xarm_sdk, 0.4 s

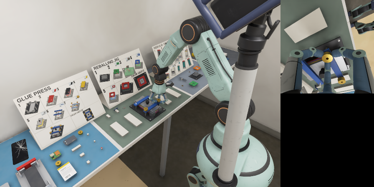R 429 -113 53, 0 0 -100, -46 89 0, 23, tips 0 -19 133, 18 11 133, -15 10 133. Base. Camera -95 710 839, 51 -62 -59, -78 -63 -1
arm.set_servo_cartesian([428.6, -113.1, 53.3, -179.9, -0.2, -152.5])
arm.set_gripper_position(136)
arm.move_thumb(0.0, -19.2, 132.9)
arm.move_index(18.0, 10.6, 132.8)
arm.move_middle(-14.9, 10.0, 132.9)
base.move(0.0, 0.0, 0.0)

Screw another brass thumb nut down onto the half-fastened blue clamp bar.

arm.set_servo_cartesian([428.5, -112.9, 52.2, -179.9, -0.2, -208.5])
arm.set_gripper_position(34)
arm.move_thumb(0.0, -13.2, 127.9)
arm.move_index(8.0, 4.6, 125.8)
arm.move_middle(-6.9, 3.0, 125.9)
base.move(-0.2, 0.1, 0.0)
